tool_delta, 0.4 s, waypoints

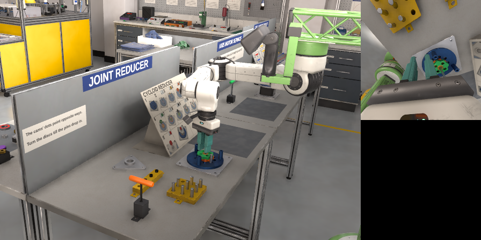R 117 600 1254, 0 100 0, -71 0 70, 22. Base. Camera 1570, 2 36 93, 100 -4 0

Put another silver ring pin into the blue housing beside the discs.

R588469505500501479500 B500500500
